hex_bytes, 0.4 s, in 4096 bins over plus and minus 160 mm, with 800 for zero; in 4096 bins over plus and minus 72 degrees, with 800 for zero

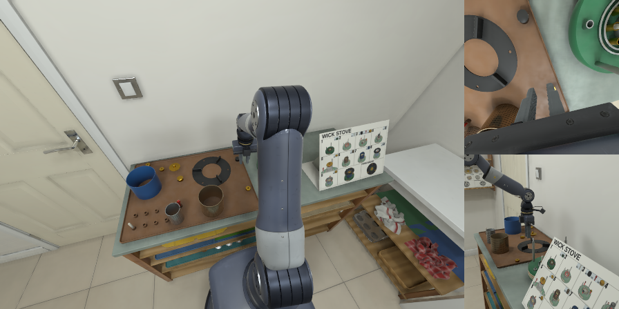R 58 597 546, 1 100 -1, 99 0 15, 21. Base. Head -16 45. Camera 747, 0 71 70, 100 0 0

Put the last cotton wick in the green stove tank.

65636E8197FD80987CD01800800800800800
